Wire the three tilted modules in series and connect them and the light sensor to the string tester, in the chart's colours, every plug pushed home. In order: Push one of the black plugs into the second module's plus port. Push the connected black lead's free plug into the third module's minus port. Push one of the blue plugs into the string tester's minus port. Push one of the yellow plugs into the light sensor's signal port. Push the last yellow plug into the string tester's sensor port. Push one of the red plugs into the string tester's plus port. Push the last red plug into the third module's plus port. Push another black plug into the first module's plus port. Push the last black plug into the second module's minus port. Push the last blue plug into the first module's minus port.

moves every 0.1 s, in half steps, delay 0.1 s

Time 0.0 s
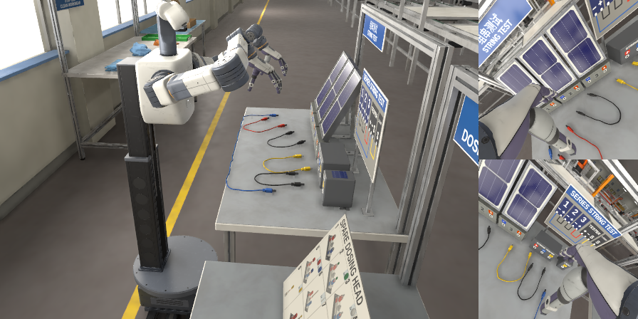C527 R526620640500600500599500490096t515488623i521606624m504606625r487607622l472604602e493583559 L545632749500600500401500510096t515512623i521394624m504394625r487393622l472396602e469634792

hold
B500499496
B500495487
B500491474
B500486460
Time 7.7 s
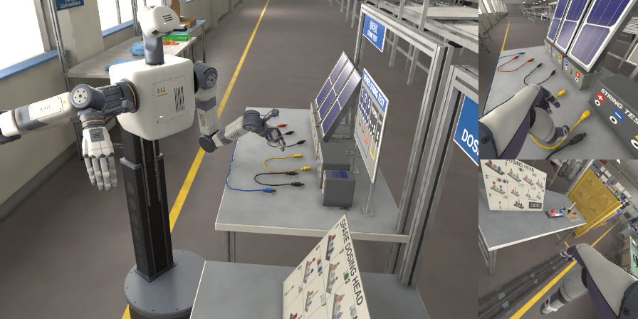C527 R409639491500600500539500408096t515488623i521606624m504606625r487607622l472604602e320616524 L549689649558580489481500402027t515482625i515425625m506456574r490460566l479461560e468695679

L491528511
L493520510
L498508506500498500500
hold
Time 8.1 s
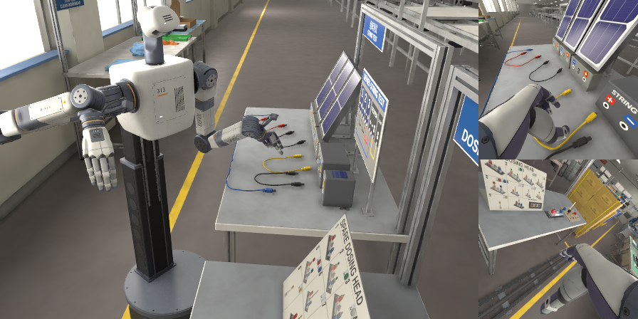C527 R409639491500600500539500408096t515488623i521606624m504606625r487607622l472604602e320616524 L548694651561579492488500401027t515482625i515425625m506456574r490460566l479461560e462696679

hold
hold
B502499500
B507490500
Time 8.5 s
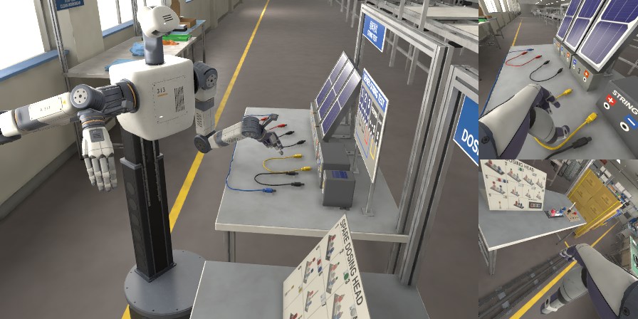C527 R409639491500600500539500408096t515488623i521606624m504606625r487607622l472604602e320617524 L548694651561579493489500401027t515482625i515425625m506456574r490460566l479461560e462696678

B515478500
B521471501
B520472501
B513482500
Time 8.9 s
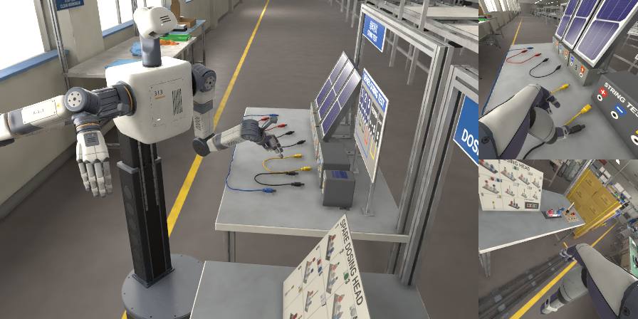C527 R408639480500600500540500408096t515488623i521606624m504606625r487607622l472604602e319616515 L546694640561579493489500401027t515482625i515425625m506456574r490460566l479461560e461696669

hold
hold
hold
hold
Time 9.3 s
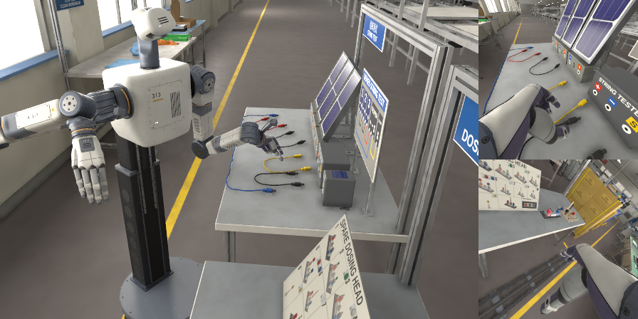C527 R407638477500600500540500408096t515488623i521606624m504606625r487607622l472604602e318617509 L546694637561579493489500401027t515482625i515425625m506456574r490460566l479461560e460696663

hold
hold
hold
hold
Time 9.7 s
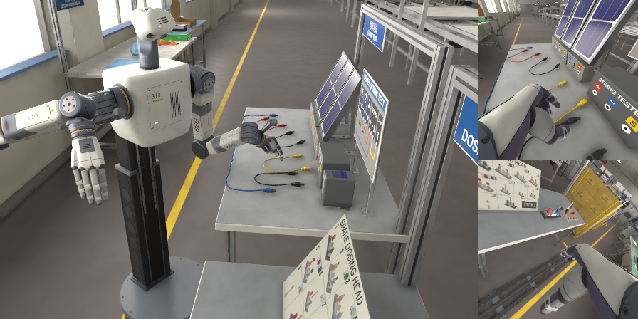C527 R407639475500600500540500408096t515488623i521606624m504606625r487607622l472604602e318617509 L546694636561579493489500401027t515482625i515425625m506456574r490460566l479461560e460696664

hold
hold
hold
L505512498
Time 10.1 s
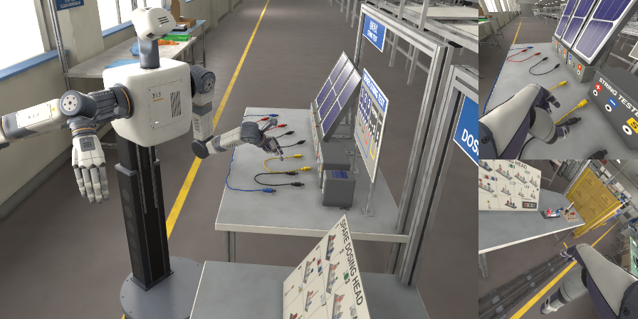C527 R407639476500600500540500408096t515488623i521606624m504606625r487607622l472604602e318616509 L546694636561579493489500401027t515482625i515425625m506456574r490460566l479461560e460696664

L511526500
L515544500500498500500
L519552497
L517550496500498500500
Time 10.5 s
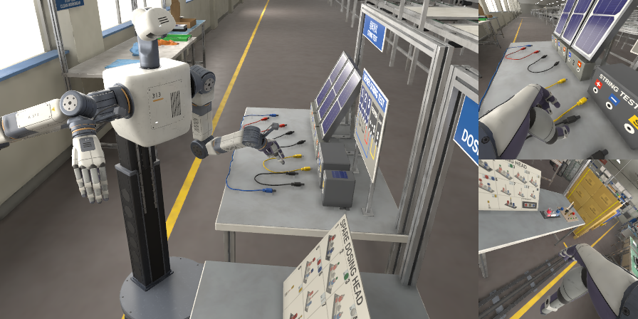C527 R407638476500600500540500408096t515488623i521606624m504606625r487607622l472604602e318616509 L548700636561579493490500401027t515482625i515425625m506456574r490460566l479461560e459696663

L514538497e501500503
L507520499
hold
hold
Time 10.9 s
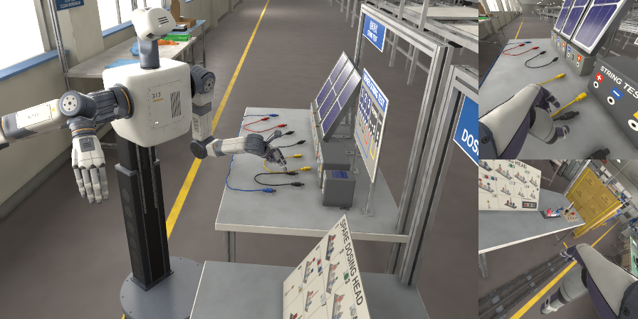C527 R407639476500600500540500408096t515488623i521606624m504606625r487607622l472604602e318617509 L551706635561579494490500400027t515482625i515425625m506456574r490460566l479461560e459696663

hold
L511506505t500496500i500504500
L524514510t500492499i500507499m500500499r500500499l500500499
L531522513500498500500t500497500i500503500m500501500l500499500
L530526511t500492499i500507499m500500499l500499499
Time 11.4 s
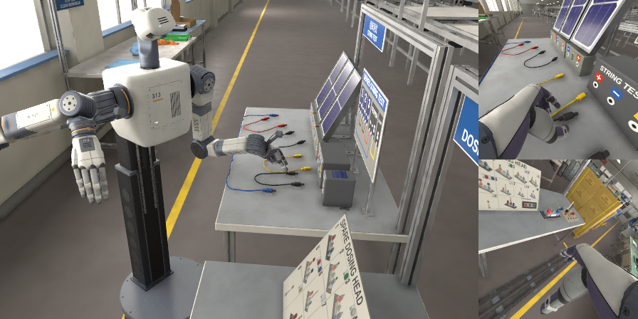C527 R407639476500600500540500408096t515488623i521606624m504606625r487607622l472604602e318617509 L553707636561579494490500400022t515479624i515428625m506456574r490460566l479461560e460696664

L519520506t500501500i500499500m500500501l500500501
hold
Lm500500501r500500501
hold
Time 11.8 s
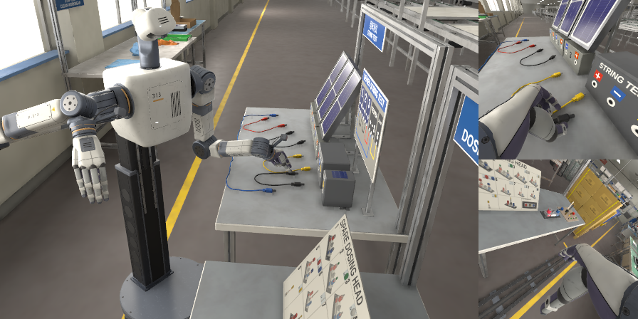C527 R407639476500600500540500408096t515488623i521606624m504606625r487607622l472604602e318617509 L557711638561579494491500400018t515476624i516430625m506456574r490460566l478461560e462696663

hold
L502502501
L504508502e507498509
L504510502e508496512
L504512502e506496511
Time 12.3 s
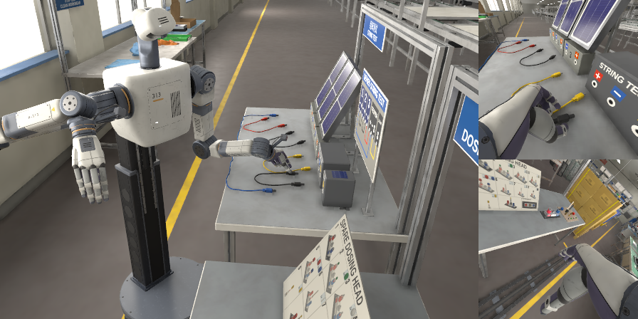C527 R407639476500600500540500408096t515488623i521606624m504606625r487607622l472604602e318617509 L557711638561579494491500400020t515477624i516429625m506456575r490460566l478461560e462696664

L504512502e505498509
L504512502e505498509
L502512501e503498508
L500512500e503498508
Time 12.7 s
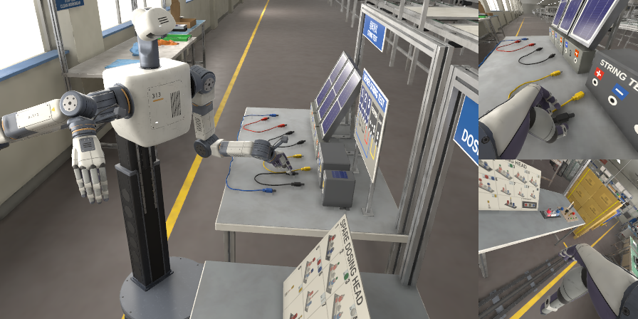C527 R407639476500600500540500408096t515488623i521606624m504606625r487607622l472604602e318617509 L558714638561579494491500400020t515477624i516429625m506456575r490460566l478461560e463695666

L500514500e503498508
L500512500e503498508
L500512500e502498505
L500512500
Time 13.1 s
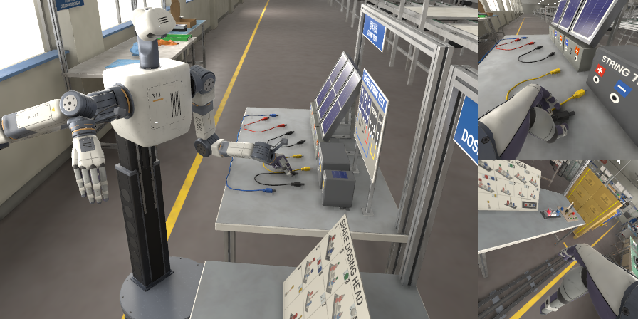C527 R407639476500600500540500408096t515488623i521606624m504606625r487607622l472604602e318617509 L558716638561579494491500400020t515477624i516429625m506456575r490460566l478461560e464695667

L500500500i499500501
hold
hold
Li499499500
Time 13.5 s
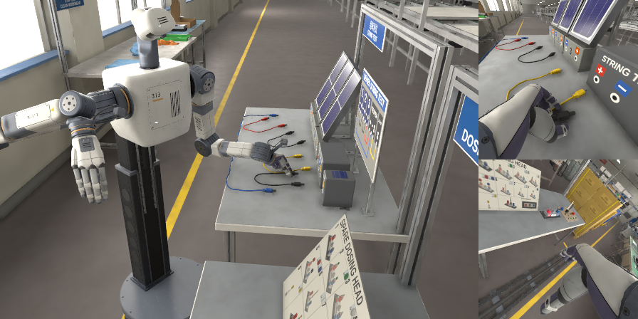C527 R407639476500600500540500408096t515488623i521606624m504606625r487607622l472604602e318617509 L558716638561579495491500400020t515477624i515429626m506456575r490460566l478461560e464695668

hold
hold
L500500500t500496500i500505500
L500498500
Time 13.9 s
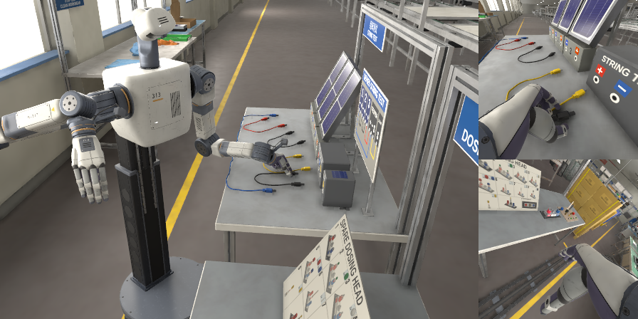C527 R407639476500600500540500408096t515488623i521606624m504606625r487607622l472604602e318617509 L558716638561579494491500400020t515477624i515429626m506456575r490460566l478461560e464695668

Li500506500
Lt499497501i500506500
Lt499497500i500506500
Lt500496500i501506500
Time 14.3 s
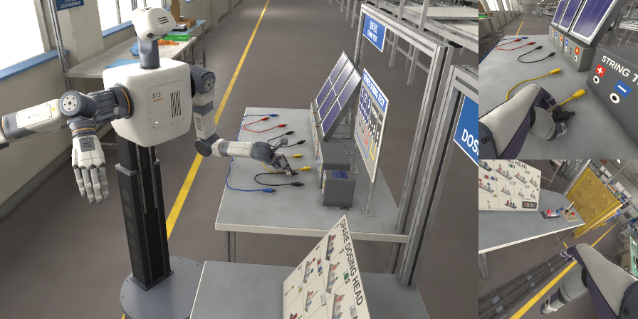C527 R407639476500600500540500408096t515488623i521606624m504606625r487607622l472604602e318617509 L558716638561579494491500400012t515473625i515436626m506456575r490460566l478461560e464695668

Lt500495500i501506500
Li501506500
Lt500498500
Lt501489497i502512496m500500498r500500498l501500498
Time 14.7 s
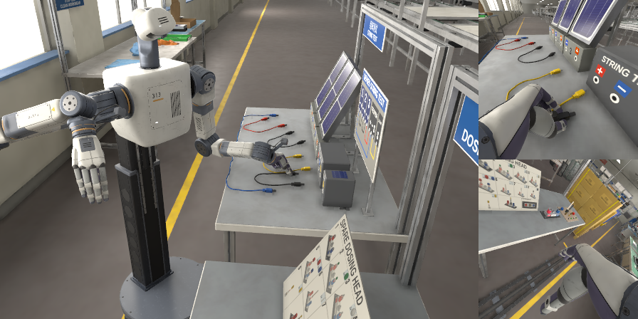C527 R407639476500600500540500408096t515488623i521606624m504606625r487607622l472604602e318617509 L558716638561579494491500400006t515470625i516441626m506456575r490460566l478461560e464695668

Lt502478492i504522490m500500497r500500497l501500497
Lt504469486i506530484m500500497
Li506528485m500500497r500500497l501500497
L498494499t504469486i506530484m500500497r500500497
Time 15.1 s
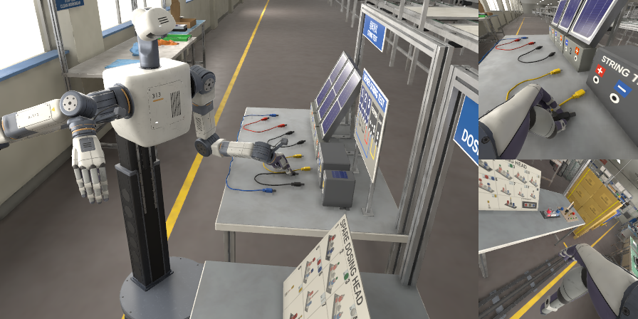C527 R407639476500600500540500408096t515488623i521606624m504606625r487607622l472604602e318617509 L558716638561579494491500400003t515468624i516443626m506456572r490460564l479461557e464695668

L498482499t504469487m500500497l501500497
L496466500m500500497r500500497
L494448504
L493430510m500500497r499500497l500500498
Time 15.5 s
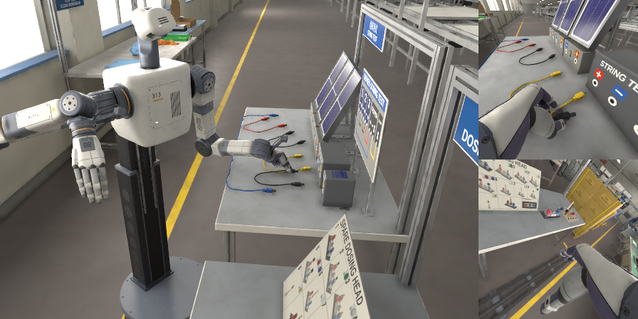C527 R407639476500600500540500408096t515488623i521606624m504606625r487607622l472604602e318617509 L557711638561579494491500400003t515468624i516443626m506456568r491460560l480461554e464695667

L494414519502500501500e512502492
L497404533509500499500e513502486
L498400545520500498500m500500497r500499499l500499499e515504480
L503402555529498497500e517504481
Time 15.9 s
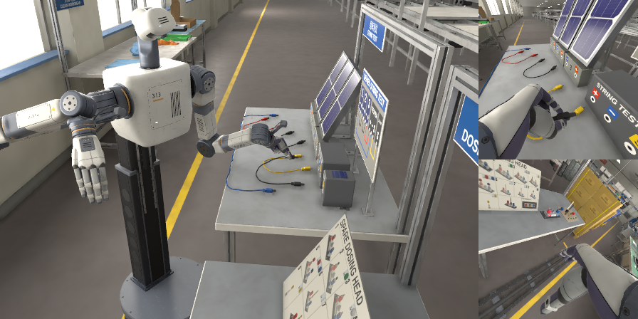C527 R407639476500600500540500408096t515488623i521606624m504606625r487607622l472604602e318616509 L556694643561579497491503400003t515468624i516443626m506456566r490461558l479461553e466695666

L506408563532498496500e518500488
L509414571532498496500m500499499r500499499l500499499e515498495
L512418579532500496500e512500497
L512424585529498497500e511500500
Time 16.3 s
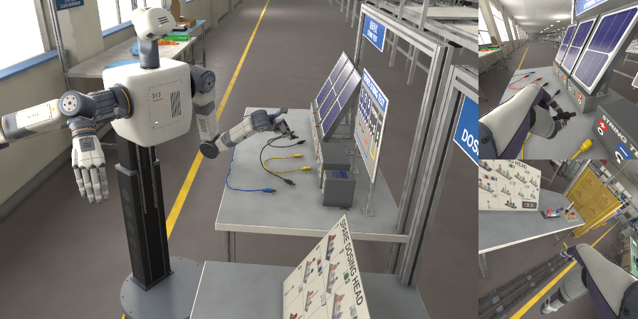C527 R407639476500600500540500408096t515488623i521606624m504606625r487607622l472604602e318616509 L558676656563577514492524403004t515468624i516443626m507455563r490459557l479460552e470695663

L512430590527498498500r500498499l500499499e506500500
L512438596522498499500e505494519
L512452601518500499500e503488545
L511464607514500497500e496484561
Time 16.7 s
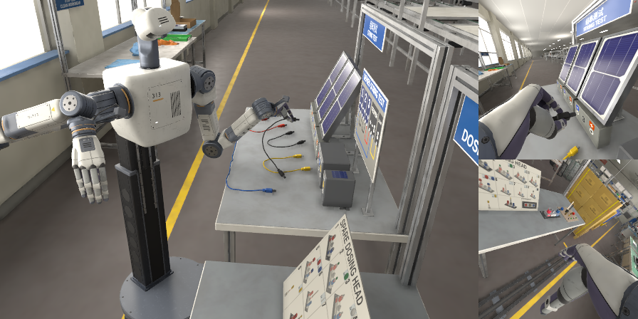C527 R407639476500600500540500408096t515488623i521606624m504606625r487607622l472604602e318616509 L560663675563573526492540409004t515468624i516443626m507455563r490458556l478458551e471695664

L512472611510498498500e489482563
L511484613507498499500e483482556
L512492616e481482551
L512498616e481484546
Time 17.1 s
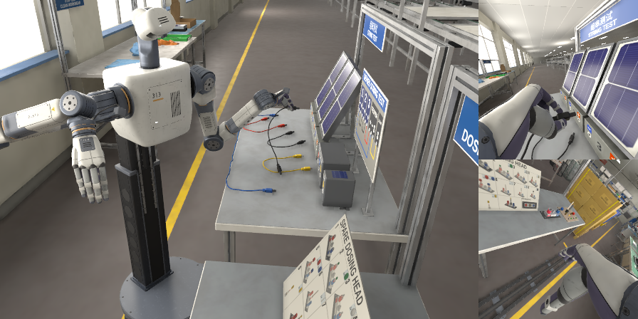C527 R407639476500600500540500408096t515488623i521606624m504606625r487607622l472604602e318616509 L563658697564570531493546411004t515468624i516443626m507455563r490457556l478458551e470691676

L512500616e484482543
L511510618494498500500e488482538
L515520615487498501500e497482533
L518542605478498501500e503486523
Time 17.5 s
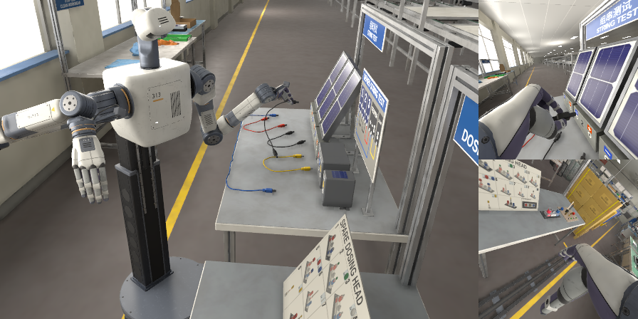C527 R407639476500600500540500408096t515488623i521606624m504606625r487607622l472604602e318617509 L565659720564571530494544410004t515468624i516443626m507455563r490457556l478458551e467688685

L521566589471500501500e506492511
L523590564467500501500e505502498
L523606538467498501500e508508486
L525614517466498503500e510510481
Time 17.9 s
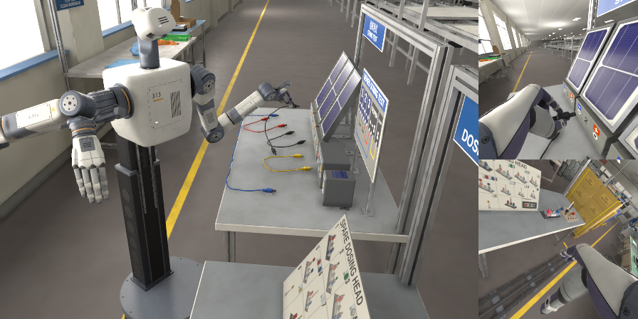C527 R407639476500600500540500408096t515488623i521606624m504606625r487607622l472604602e318617509 L570672735563576516493526404004t515468624i516443626m507455563r490457556l478458551e468686688

L527616507466498503500e514510478
L536610502469500502500e523506481
L546598500478500501500e531504483
L551576498487500501500e538500488
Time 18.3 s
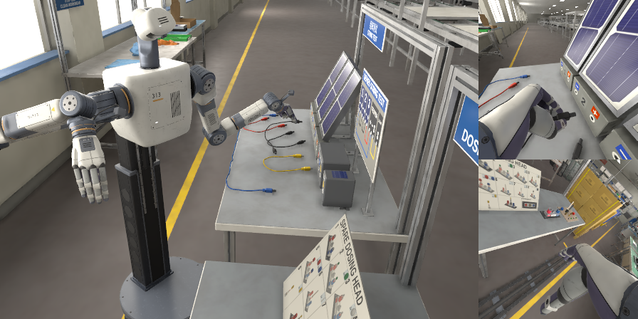C527 R407639476500600500540500408096t515488623i521606624m504606625r487607622l472604602e318617509 L576694736562579499493504400004t515468624i516443626m507455563r490457556l478458551e471688684

L554554497e541496489
L548534494e537494494
L537518494
L523508497
